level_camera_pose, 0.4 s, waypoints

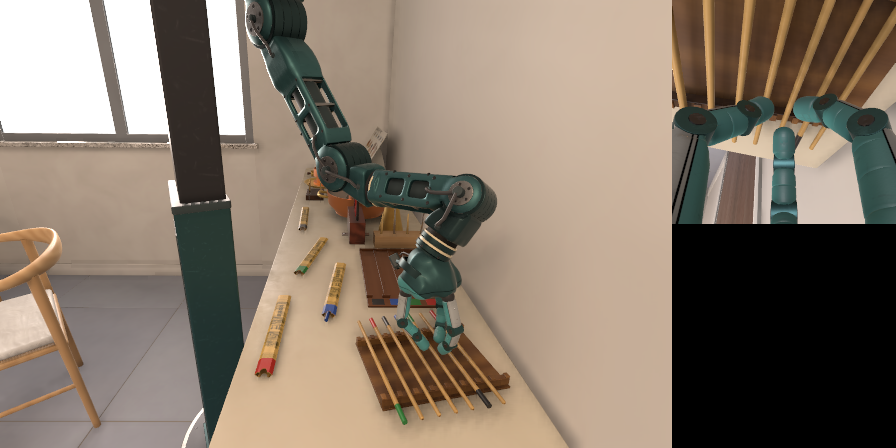R 170 388 488, 15 98 -14, 99 -16 -4, 19, tips 0 -18 153, 15 9 153, -15 9 152. Base. Camera 460, 0 35 94, 100 -1 0
R543597372515598486599484496019t500500500i500500500m500500500 B500500500

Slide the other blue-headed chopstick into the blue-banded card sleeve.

R540599378501600500598499521019t500499500
